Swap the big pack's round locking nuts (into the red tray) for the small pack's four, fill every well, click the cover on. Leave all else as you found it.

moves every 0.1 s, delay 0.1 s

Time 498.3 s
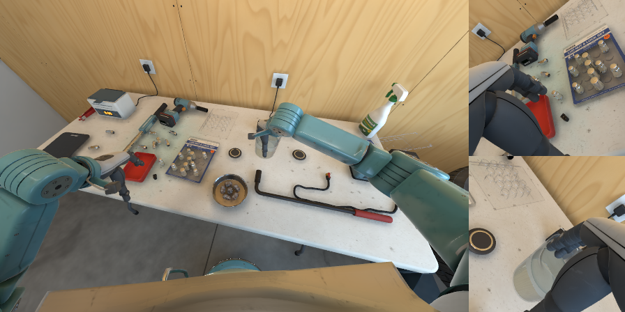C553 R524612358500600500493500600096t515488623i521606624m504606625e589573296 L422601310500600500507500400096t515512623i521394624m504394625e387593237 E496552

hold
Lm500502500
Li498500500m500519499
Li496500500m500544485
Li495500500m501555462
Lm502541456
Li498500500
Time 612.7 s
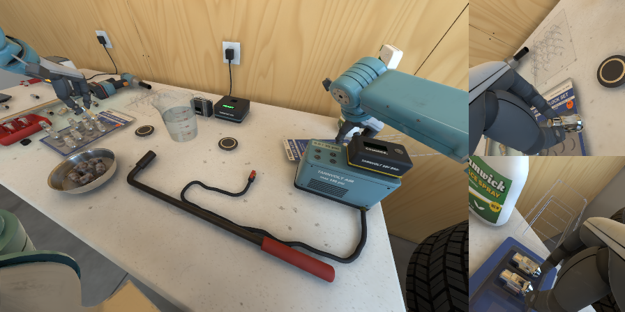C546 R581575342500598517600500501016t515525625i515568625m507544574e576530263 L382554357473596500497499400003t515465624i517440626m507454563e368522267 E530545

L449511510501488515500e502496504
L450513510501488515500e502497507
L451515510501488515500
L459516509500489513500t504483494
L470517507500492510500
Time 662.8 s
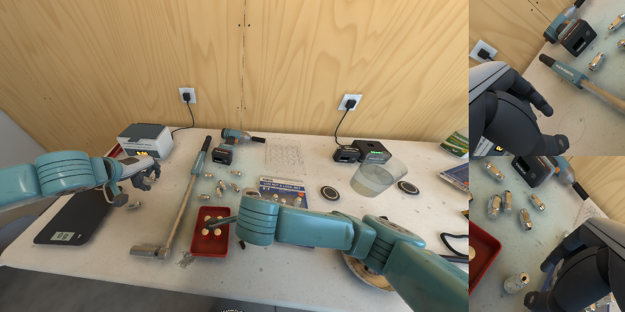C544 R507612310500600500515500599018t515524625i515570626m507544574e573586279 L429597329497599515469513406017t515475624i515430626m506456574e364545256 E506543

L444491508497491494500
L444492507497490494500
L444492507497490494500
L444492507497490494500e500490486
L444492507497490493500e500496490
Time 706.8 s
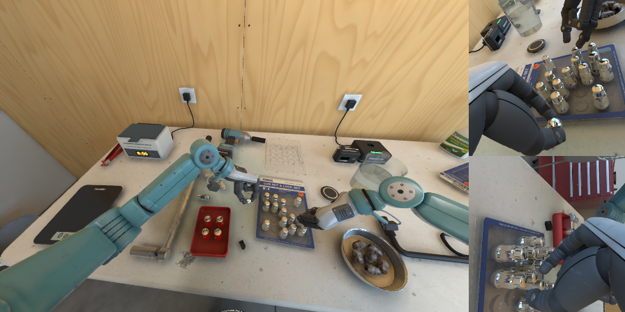C544 R552614309469582548414497449013t515527624i516566625m506543574e625564243 L510612321514594468406503467004t515467624i516441625m507455563e428593288 E506543

L517494493482499493500e511495507
L517494494481499494500e509494508
Re501497501 L516495494481500494500e513497505
L517495493482500493500t501488496i501511496
L515495494485499494500t501493498i501507498
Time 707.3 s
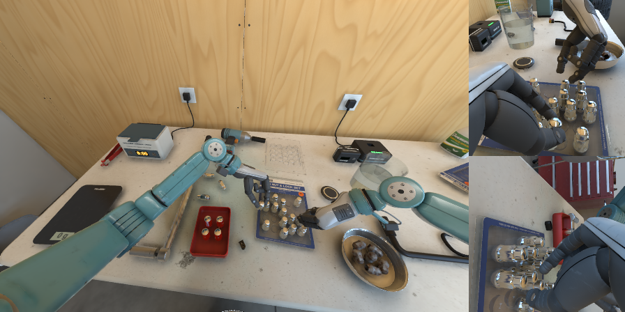C544 R552614309469582548414497449013t515527624i516566625m506543574e625563243 L520608317525575439406503465004t515467624i516441625m507455563e436591290 E506543

L512497494487499495500i501507498
L507498497492500497500
hold
hold
hold
L500506500t501489497i501510497
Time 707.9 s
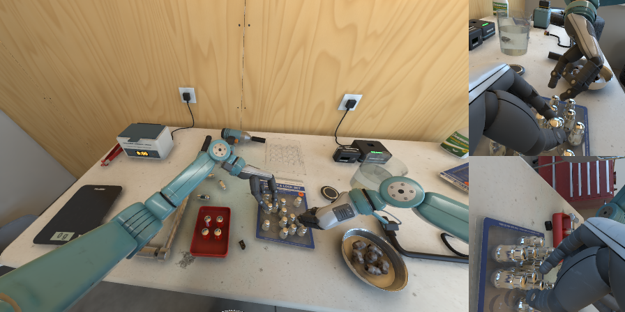C544 R552614309469582548414497449013t515527624i516566625m506543574e625563244 L523607315528565430407503465005t515467624i516441626m507455563e439591290 E506543

L500512499t501488496i501512496
L501519499t502486496i502513495
L501523500501500500500t502485495i503515495
L501522500t502483494i503516494
L500518500
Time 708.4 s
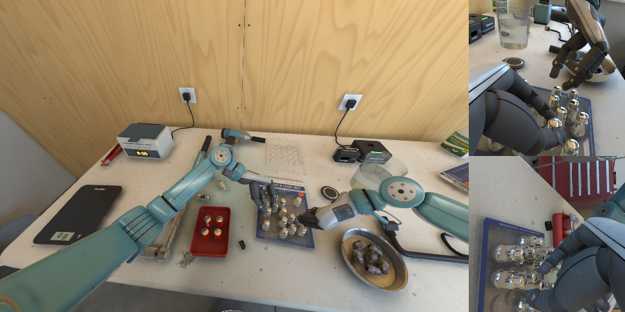C544 R552614309469582548414497449013t515527624i516566625m506543574e625563244 L523616315528566430407503465004t515467624i516441625m507455563e440593287 E506543

L500512500
L500507500
L500503500
hold
hold
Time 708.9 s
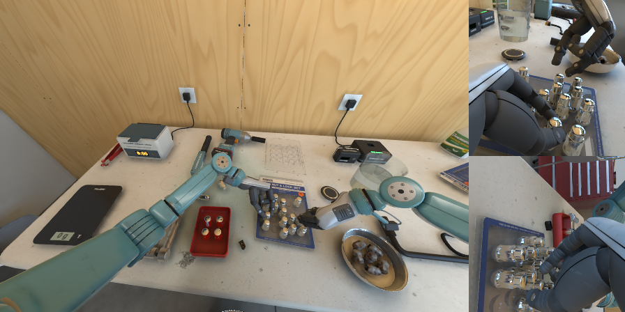C544 R552614309468582548414497449013t515527624i516566625m506543574e625563244 L524620315528566431407503465004t515466624i516441625m507455563e441594287 E506543

L500501500t502488496i502512495
Lt500496499i500504499
Lt500501500i500499500
Lt500501500i500499500
L499496500t500502500i500498500
L499491500t500502500i500498500
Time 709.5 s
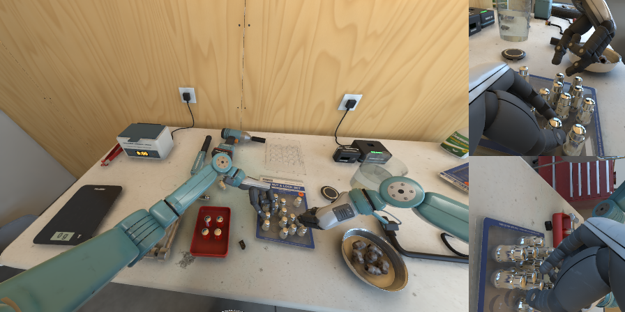C544 R552614309468582548414497449013t515527624i516566625m506543574e625563244 L524620315528566431407503465007t515469624i516439626m507455563e441594287 E506543

L498487504501498501500t500504500i499495500m500500502
L495486510503496504500t500502500i499497500m500499503
L490491518505493507500t500507500i499493500m500500505
L487497523506490510500i500494500m500502507
L485500527507488512500i500495500m500501506
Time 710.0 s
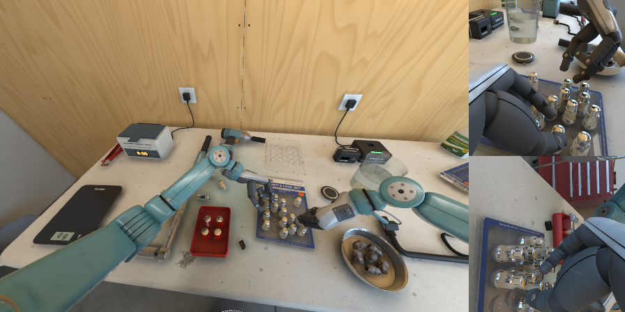C544 R552614309468582548414497449013t515527624i516566625m506543574e625563244 L520615320528572436410498457015t515474624i515432626m507455567e437591290 E506543

L484501529508487512500m500499503
L484502529509487512500m500500503
L484502529509487513500
L485502529508487513500
L485502529508488513500
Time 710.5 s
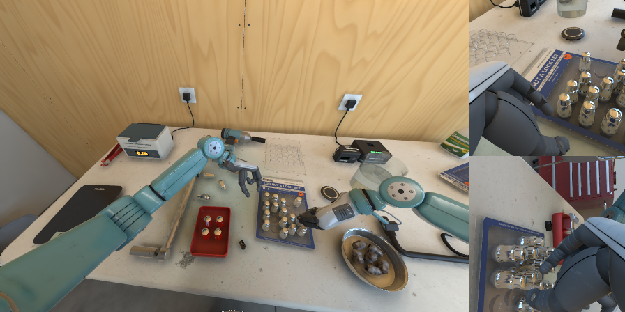C544 R552614309468582548414497449013t515527624i516566625m506543574e625563244 L512617337523586455425486436020t515477624i515429626m507456573e432586294 E506543

L484502529509488513500
L484503529509487512500
L485503529509487512500
L486503529509487513500
L487502528508488512500
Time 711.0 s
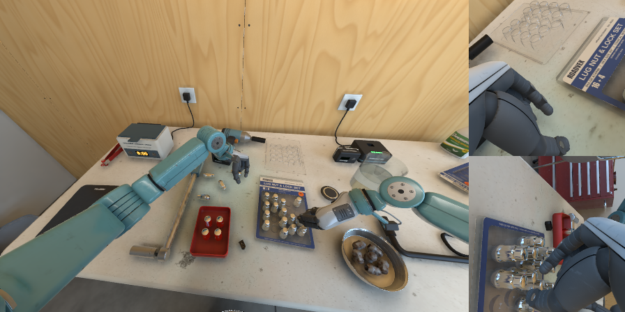C544 R552614309469582548414497449013t515527624i516566625m506543574e625563244 L503618351512595471443483419020t515477624i515429626m507457574e432582297 E506543

L487502526508489511500
L489502520506491509500
L493502513504494506500
L497500507502497503500
hold
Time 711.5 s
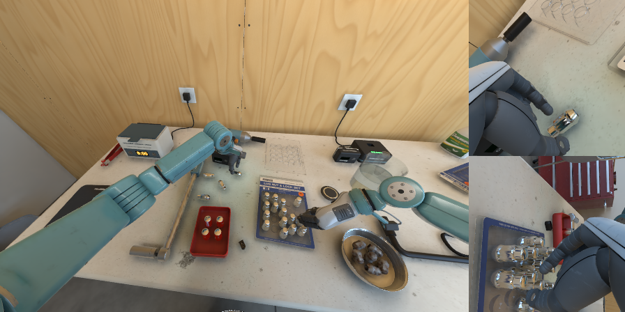C544 R552614309469582548414497449013t515527624i516566625m506543574e625563244 L497620364498599484463484409020t515477624i515429626m507457574e436577300 E506543

L500500500
hold
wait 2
L504506500501500501500
L507511501501499502500
L507515500501499502500
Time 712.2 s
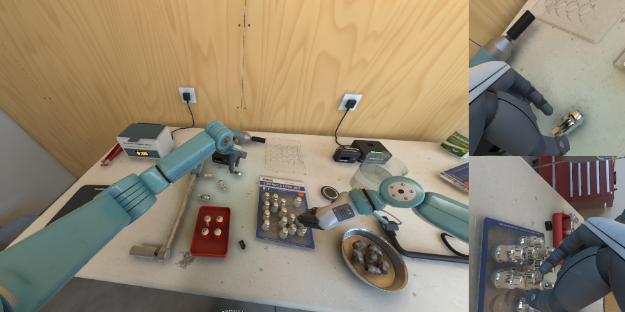C544 R552614309469582548414497449013t515527624i516566625m506543574e625563244 L497620365497599484463484408020t515477624i515429626m507457574e437577300 E506543

L505516500501499502500t501497500i500504500
L502515500t501495500i500506500
L501510499i500506500
L500505499t500496500i500506500
Lt500496500i500506500
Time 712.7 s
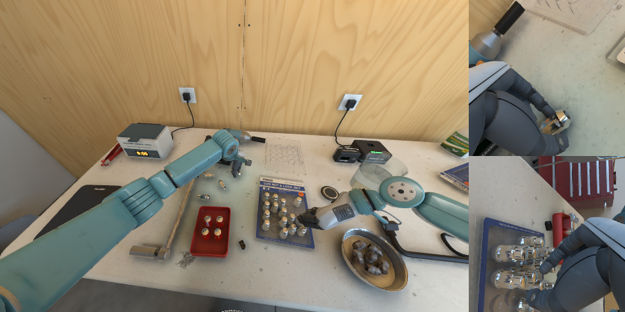C544 R552614309469582548414497449013t515527624i516566625m506543574e625563244 L499628365495599485465484408013t515473624i515434626m507457574e440579299 E506543

Li500506500
Lt500499500i500502499
Lt500495499i501507498
Lt501488497i502513496m500500497
Lt501483495i503517494
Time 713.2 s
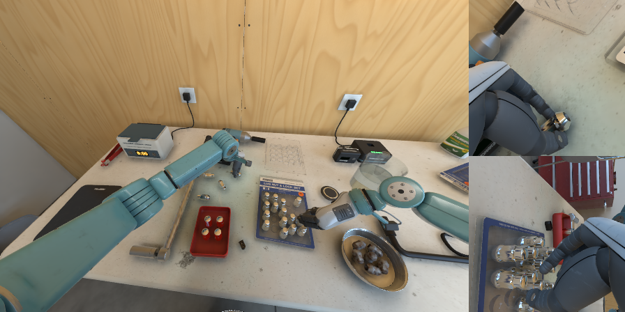C544 R552614309468582548414497449013t515527624i516566625m506543574e625563244 L499628365495599486465485408008t515471624i515439625m507456574e440579299 E506543

Lm500500497
R499499502t500497500i499503500 L500500500t501483495i503517494m500500497
R497495513498503500500 L500495500m500500497
R493491525496507500500i500502500 L498488500500501500500m500500497
R487487531493512499500i500501500 L488482499502503502500t502484495m500500497e484494503
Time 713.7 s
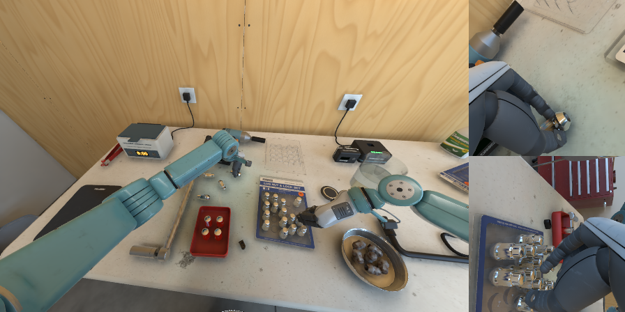C544 R551613311469582548413496451016t515525624i515568625m506543574e624563245 L499627364494599485465484408006t515469624i516440625m507456569e440579299 E506543

R482486531491515498500 L478479498504507503500
R479487528490517498500 L476481495507511505500m500500497
R479488525490517498500 L480486492509514507500
R480488523490517498500 L486489490509515508500
R480489521489517498500 L489490490509515508500m500499498
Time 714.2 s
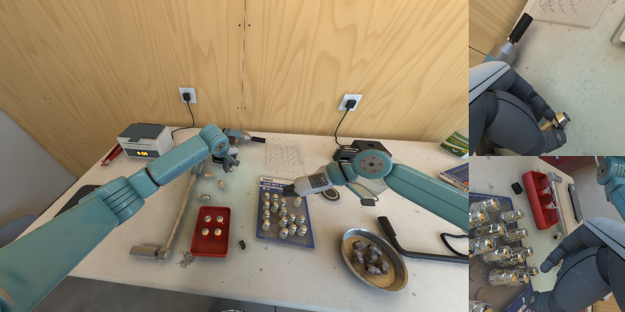C544 R542607327484590540403493476017t515524624i515569625m506543574e617564261 L490618363486599497452491413006t515469624i516440625m507456565e428578299 E506543

R479490520489517498500 L491491490509515508500
R479490520490517498500 L493492490510515508500
R479490519490517498500e480489525 L495492490510515507500
R479490518490517498500 L496492489509515507500
R479490517490517498500 L496493489509515508500
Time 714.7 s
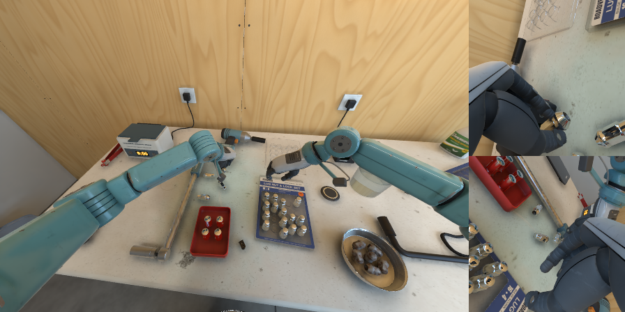C544 R531601338499598521401496512017t515524624i515569625m506543574e603559278 L484613358474594524428497431007t515469624i516440625m507455563e416578296 E506543

R479492516490517498500 L497493489510515508500
R479492516490517498500 L498493489510515507500
R479491516490517499500 L499494489509515508500
R479492515491516498500 L500494489509515508500
R480493514491516498500 L501494489510515507500
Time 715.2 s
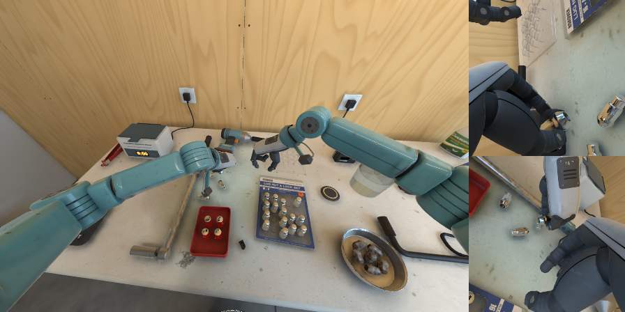C544 R520597346506600501409505542017t515524624i515569625m506543574e589554289 L483609353471583548412496453007t515469624i516440625m507455563e408576294 E506543

R480493513490517498500 L501494489510515507500
R479493511490517498500 L502495488509515508500
R479493510490516498500 L503495489509515508500
R479494509490516498500 L504496489510515508500
R479495506490517498500 L506496488510516508500e492493500
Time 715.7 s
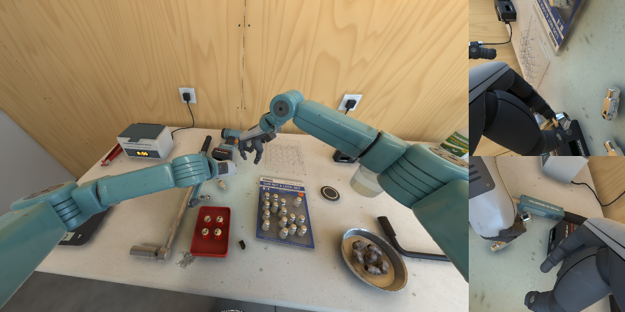C544 R509593352507598480427519565017t515524624i515569625m506543574e571549296 L484605348476568569403489478007t515469624i516440625m507455563e403574293 E506543

R480496502491516498500 L507497488509515507500
R482499494493513498500 L512497488509515507500
R486502489495510499500 L516499488509515507500
R493502491497506500500e499498501 L521501490508512506500
R498501497 L523503492506508504500
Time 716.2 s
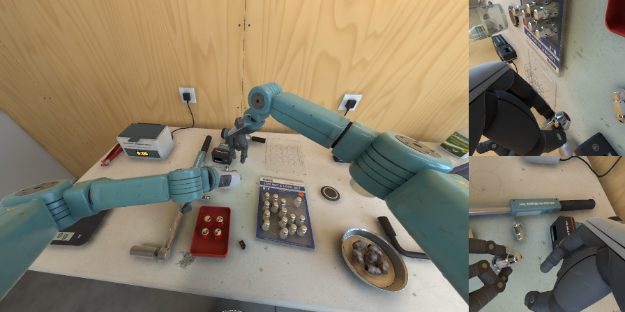C544 R499592349503594465445531578017t515524624i515569625m506543574e563546297 L491604342490552585403477503007t515469624i516440625m507455563e403573294 E506543

R500500500 L515502495503504502500t503484495
hold
L500500500
hold
hold
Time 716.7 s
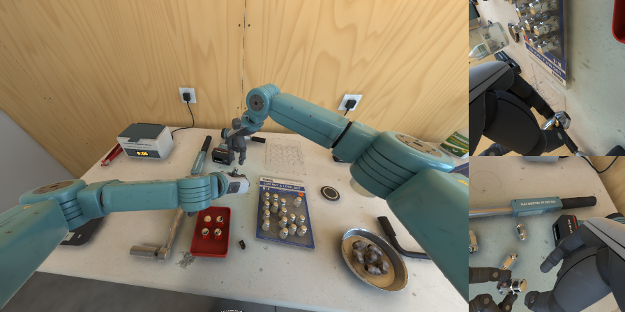C544 R499592349502593464446531578017t515524624i515569625m506543574e563546297 L497604340493548587404474507007t516469624i516440626m507455563e406574295 E506543

R499503497501500499500
R498507493502500499500
R498511491503500499500
R498513491t500502500i500497500
R499511493501500500500t500504500i500495500
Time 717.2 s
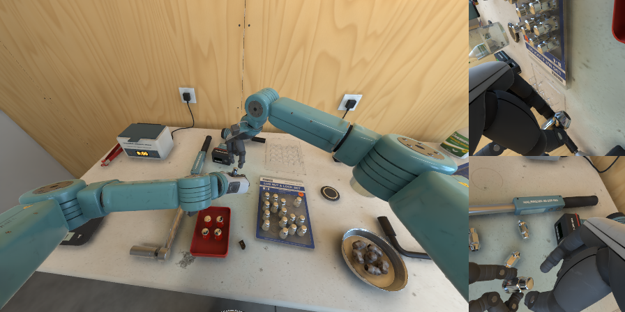C544 R498596346504594467446529579017t515524624i515569625m506543574e566549297 L497604340493548587404474507007t517469624i516440626m507455563e406574295 E506543

R499507496t500504500i500495500
R500504498t500504500i500494500
Rt500504500i500494500
R500500500i500494500
Rt500503500i500499499
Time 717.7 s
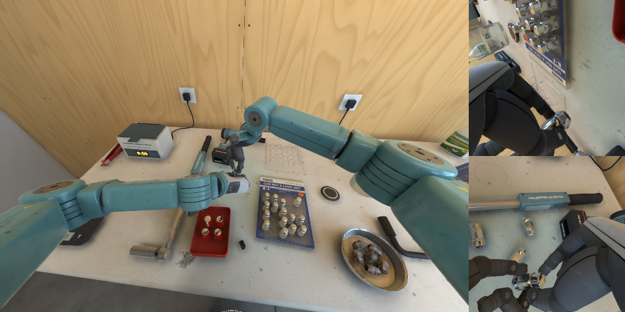C544 R498599344503595468446529579008t515529624i515562626m506543574e567550296 L497604340493548587404474507007t517469624i516440626m507455563e406574295 E506543

Rt500503500
Rt500504500
Rt500502499i501494499
Rt501507498i502487497m500500497
Rt502513495i503482494 Lt500488497i502513496
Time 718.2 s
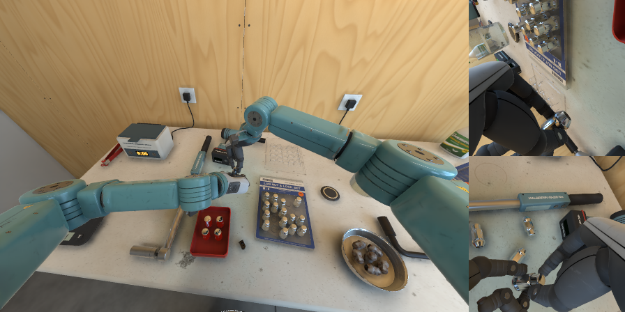C544 R498599344503595468446529579005t515532624i516560625m506543574e567550296 L497604340493548587404474507007t517469624i516440626m507455563e406574295 E506543

R500498500t502515495i503483494m500500497 L500498500t500496499i500504499
R500497500t502516495m500500497 L500497501t500501500i500499500
Rt501515495m500500497 Lt500501500
R500499500m500500497 L500499500t500502500i500499500
R501498501m500500497 L500498495t500503500i500498500
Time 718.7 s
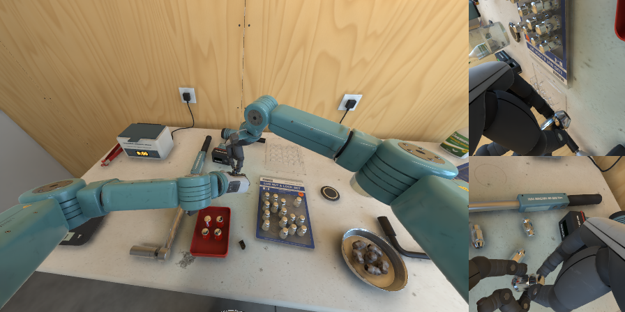C544 R498598345503595468446529579003t515533624i517558625m506544569e567550296 L497603340493548587404474507009t516470624i516437626m507455563e406574295 E506543

R502495503 L500495491t500506500i500493500m500500502
R505490507501501499500t502515495m500500497 L500494488498499500500t500507500i500492499
R509486511503502498500 L500494488496497499500t499500500i499498499m500501507
R517486510506504496500m500500497 L498498494492494497500t499502500i499497500m499502508
R525489505510507493500 L495504503488490496500i500498500m499501507
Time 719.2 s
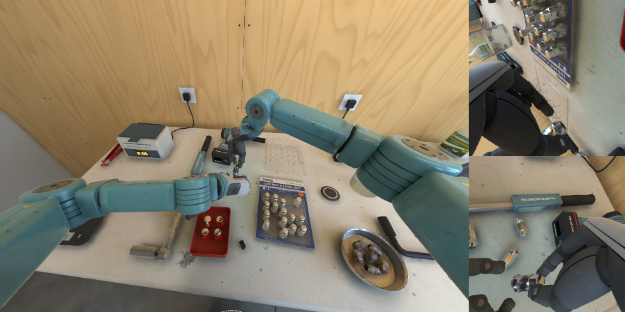C544 R500594347504595470448528580003t515533624i517558625m506544565e567547297 L497601336492551586403475506018t516476624i515431625m507456566e407574295 E506543

R530496493512509491500e533490493 L494508509486488495500m499500505
R532502481513509491500m500501499e538492490 L493509510485488495500m500500502
R532508471514509490500 L492509510485488495500m500500502
R531512465514509490500 L492509511485488495500
R528516460513509490500 L493510511485488495500
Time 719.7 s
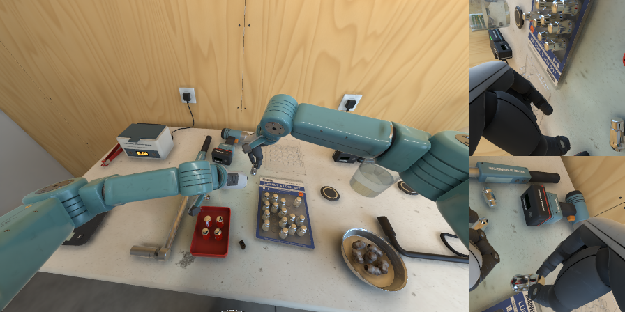C544 R518594341518598493466513593004t515533624i517558625m506545563e587544291 L492606339481573565402484489020t515477624i515428625m506457574e408574296 E506543

R526519457512509491500 L493509512485488495500
R521521455510507492500 L492509511486489495500
R516522456507506493500e506512496 L492509511486489495500
R510518465504504495500e500510499 L491510512485488495500
R504513476502502497500 L491510512485488495500
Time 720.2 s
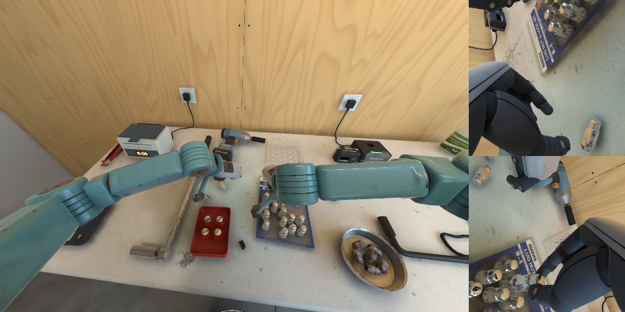C544 R530604319531595509480498598004t515533624i517558625m506545563e593549287 L488612344477590537405488472020t515477624i515428625m506457574e410574296 E506543

R501507488 L492510512485488495500
L492510511486488495500
L492510511486488495500
L491510511486489495500
L493507509489491496500
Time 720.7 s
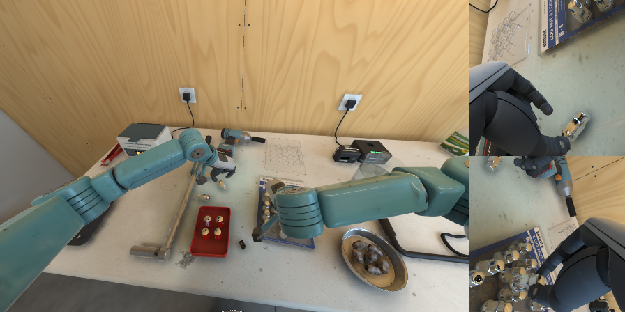C544 R531606314533594509481497598004t515533624i517558625m506545563e593551287 L484618349481598506412486455020t515477624i515428625m506457574e412575297 E506543

L495505506492494498500
L498503503496496499500
L499501501
hold
Rt503515495
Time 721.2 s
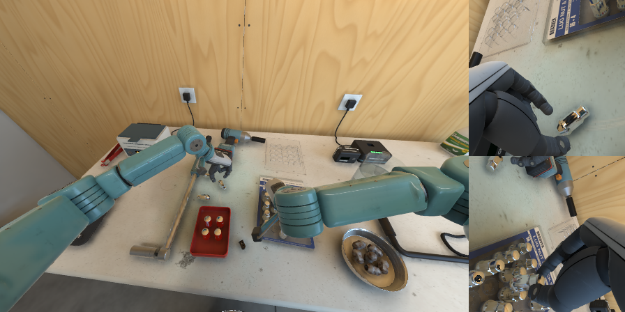C544 R531606314533594509481497598004t515533624i517558625m506545563e593551287 L482619351485599495416484449020t515477624i515428625m506457574e413575297 E506543

R500501500 L501501500
R500505500500499500500 L503505499502499501500
R501511500500497501500 L505511497503499502500
R501518500499497501500 L505515496503499502500e501504498
R500523500499497500500 L504517497502498501500t500498500i500502500
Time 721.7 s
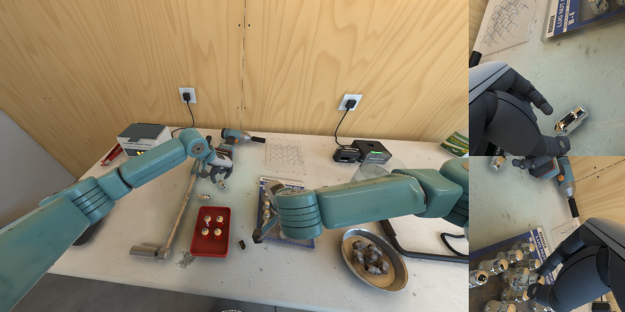C544 R531610314532594510478497598004t517533624i517558625m506545563e594553286 L483623350483598497417484447020t515477624i515428625m506457574e414576297 E506543

R500523500 L501515498t500496500i500504500
R500519500 L500510499501500500500t500496500
R500513499 L500504500t500496500i500504500
R500507499 L499502500t500496500i500504500
Li500504500
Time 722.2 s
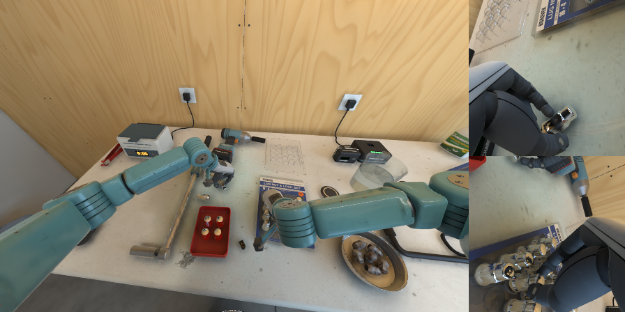C544 R531619314532594510476498597004t517533624i517558625m506545563e593558285 L484628350482598499417485446013t516473624i516432625m506457574e414578296 E506543

Lt500496500i500504500
R500500501 Li500504500
Lt500497500i500504500
Lt500498499i500503499
Lt500492497i501508497m500500498
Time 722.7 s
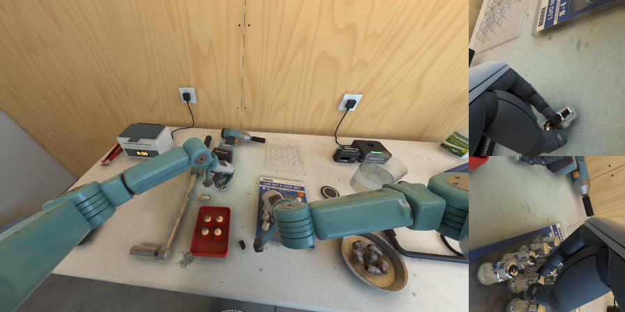C544 R531620314532594510476498597004t517533624i517558625m506545563e593558285 L484628350482598499417485446008t516469624i515437626m506457574e414578296 E506543

Rt501512497i501488496 Lt501486495i502514495m500500497
Rt500504499i500496499 L500496500t501484495i502514495m500500497
R500501500t500499500i500501500 L500491500499500500500m500500497
L500485499496499498500m500500497
R500500500t500498500i500502500e499497501 L500482498493498496500m500500497
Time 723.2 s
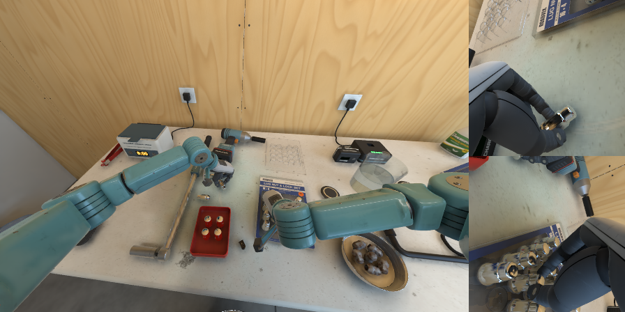C544 R531620314532594510476498597006t516531624i516560626m506545563e593558285 L484626349483598498417484446005t516468624i516439624m506457571e414577296 E506543

R500495500t500498500i500502500e500494502 L501483497489496494500m500500497
R498489500500500501500t501496500i500504500e500493502 L501486496485495492500
R492482503502501502500t501497500i500503500e496493504 L501488495483494491500m500500497
R483476508504503504500t500499500i500503500m500499505e490492508 L501489495483494491500
R471473513506504507500t499497500i499505500m500499504 L501490495484494491500m500500497
